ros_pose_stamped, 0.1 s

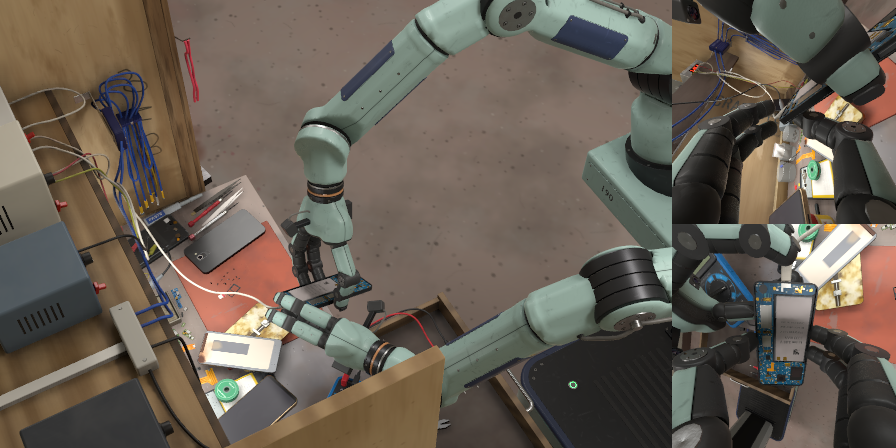R 720 -251 131, 22 35 -91, 15 -93 -33, 63, tips 0 -44 176, 15 41 178, -15 41 178. L 805 -231 145, 46 -88 -13, -44 -10 -89, 20, tips 0 22 176, 15 -21 178, -15 -20 178. Camera 1133 664 1650, -26 -54 -80, -88 47 -3
right_pose: {position: {x: 0.7196, y: -0.2508, z: 0.1315}, orientation: {x: -0.976, y: -0.058, z: -0.121, w: 0.174}}
right_gripper: {position: 0.0631}
right_thumb: {thumb_x: 0.0000, thumb_y: -0.0444, thumb_z: 0.1760}
right_index: {index_x: 0.0152, index_y: 0.0409, index_z: 0.1775}
right_middle: {middle_x: -0.0152, middle_y: 0.0415, middle_z: 0.1778}
left_pose: {position: {x: 0.8049, y: -0.2306, z: 0.1455}, orientation: {x: -0.339, y: 0.671, z: -0.660, w: 0.011}}
left_gripper: {position: 0.0201}
left_thumb: {thumb_x: 0.0000, thumb_y: 0.0223, thumb_z: 0.1764}
left_index: {index_x: 0.0152, index_y: -0.0206, index_z: 0.1782}
left_middle: {middle_x: -0.0152, middle_y: -0.0199, middle_z: 0.1781}

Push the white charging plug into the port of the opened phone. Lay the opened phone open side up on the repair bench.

right_pose: {position: {x: 0.7195, y: -0.2509, z: 0.1320}, orientation: {x: -0.976, y: -0.058, z: -0.121, w: 0.174}}
right_gripper: {position: 0.0482}
right_thumb: {thumb_x: 0.0000, thumb_y: -0.0076, thumb_z: 0.1649}
right_index: {index_x: 0.0152, index_y: 0.0131, index_z: 0.1699}
right_middle: {middle_x: -0.0152, middle_y: 0.0140, middle_z: 0.1714}
left_pose: {position: {x: 0.7980, y: -0.2166, z: 0.1479}, orientation: {x: -0.339, y: 0.671, z: -0.660, w: 0.011}}
left_gripper: {position: 0.0206}
left_thumb: {thumb_x: 0.0000, thumb_y: 0.0220, thumb_z: 0.1760}
left_index: {index_x: 0.0152, index_y: -0.0209, index_z: 0.1783}
left_middle: {middle_x: -0.0152, middle_y: -0.0199, middle_z: 0.1777}
